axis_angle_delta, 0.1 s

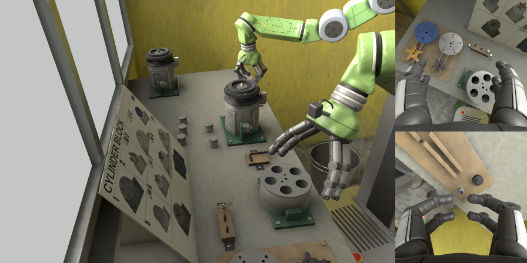R 362 -450 35, -14 -11 -98, 62 -78 0, 23, tips 18 -20 130, 18 19 131, -18 19 130, -18 -19 131. L 591 289 199, 54 9 -84, 21 -98 3, 126, tips 18 74 147, 18 -74 147, -18 -74 147, -18 74 147. Base. Camera 899 689 637, -19 -80 -57, -96 29 -8

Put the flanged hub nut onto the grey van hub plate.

right position: 0.0 0.0 -1.8; rotation: -0.44 -0.89 0.11 0.2; gripper: 2.3; thumb: 0.0 -0.1 0.0; index: 0.0 0.0 -0.1; middle: 0.0 0.0 0.0; ring: 0.0 0.0 0.0
left position: 0.0 0.0 0.0
base: 0.0 0.0 0.0
